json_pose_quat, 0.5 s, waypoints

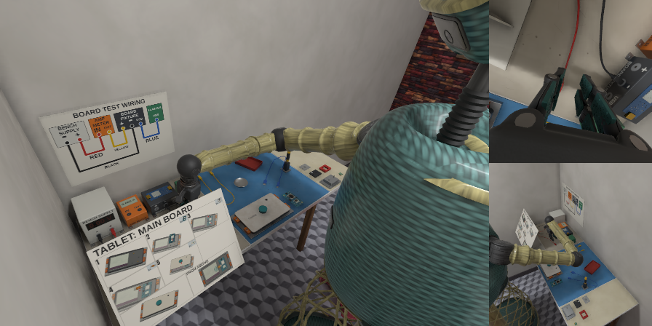R 706 -181 71, 13 -4 -99, 93 -34 13, 29. Base. Camera 327 486 853, 18 -79 -59, -97 -25 4
{"arm": {"position": [0.706, -0.181, 0.071], "rotation": [0.051, 0.819, 0.571, 0.041], "gripper": 0.029}, "base": [0.000, 0.000, 0.000]}

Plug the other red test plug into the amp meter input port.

{"arm": {"position": [0.690, -0.195, 0.043], "rotation": [0.017, 0.844, 0.534, -0.034]}}
